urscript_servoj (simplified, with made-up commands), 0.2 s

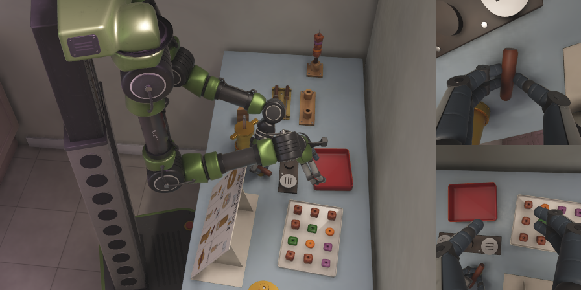R joints 2 -5 105 -142 70 -97, 552 -180 944, 49 -8 -87, -17 -99 0, 74, tips 0 -46 145, 12 45 147, -12 45 146. L joints -28 10 67 37 -91 67, 411 -27 791, 1 0 -100, -72 -69 0, 13, tips 0 14 144, 12 -16 146, -12 -16 146. Torso joints 750. Base. Camera 89 -1247 2409, 9 64 -76, 98 -18 -3
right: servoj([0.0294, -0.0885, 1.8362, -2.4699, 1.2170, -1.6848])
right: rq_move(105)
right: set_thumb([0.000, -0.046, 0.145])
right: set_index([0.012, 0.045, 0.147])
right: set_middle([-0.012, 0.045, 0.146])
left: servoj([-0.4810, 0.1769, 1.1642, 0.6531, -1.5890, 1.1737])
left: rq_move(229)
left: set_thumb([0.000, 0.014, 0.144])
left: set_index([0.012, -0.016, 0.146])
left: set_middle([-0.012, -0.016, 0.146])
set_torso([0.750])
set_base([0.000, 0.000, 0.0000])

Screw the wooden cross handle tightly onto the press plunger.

left: servoj([-0.4786, 0.1714, 1.2080, 0.6592, -1.6231, 1.2067])
left: rq_move(255)
left: set_thumb([0.000, -0.013, 0.128])
left: set_index([0.012, 0.010, 0.134])
left: set_middle([-0.012, 0.009, 0.134])
